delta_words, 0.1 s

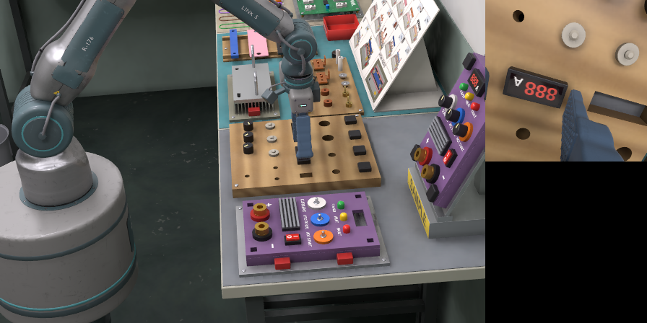R 65 966 1591, 0 100 9, -6 -9 99, 71. Base. Camera 1827, -4 54 84, 100 7 0

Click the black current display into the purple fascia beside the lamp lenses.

R down 4 away 4 cw 1
